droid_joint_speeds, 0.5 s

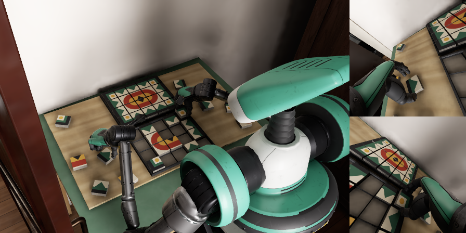R joints 51 21 -49 110 14 -94 52, 538 -40 62, 3 -1 -100, 100 0 3, 45, tips 14 16 124, 24 76 125, 6 76 125, -10 42 56, -22 42 51. L joints 16 33 0 124 16 -91 34, 501 313 54, 2 1 -100, -94 -34 -2, 58, tips 15 -10 124, 24 -83 125, 6 -83 126, -10 -40 66, -21 -39 60. Torso joints 183. Base. Camera -258 570 1070, 56 -40 -72, -52 -85 7

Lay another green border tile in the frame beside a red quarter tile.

[-0.02, 0.00, -0.02, -0.03, -0.02, 0.04, 0.01, 0.69, 0.000, 0.000, 0.000, 0.000, 0.000, 0.000, 0.000, 0.000, 0.000, 0.000, 0.000, 0.000, 0.000, 0.000, 0.000, -0.06, -0.01, 0.00, -0.03, -0.03, 0.08, 0.00, 0.39, 0.000, 0.000, 0.000, 0.000, 0.000, 0.000, 0.000, 0.000, 0.000, 0.000, 0.000, 0.000, 0.000, 0.000, 0.000, 0.000, 0.000, 0.000, 0.000]
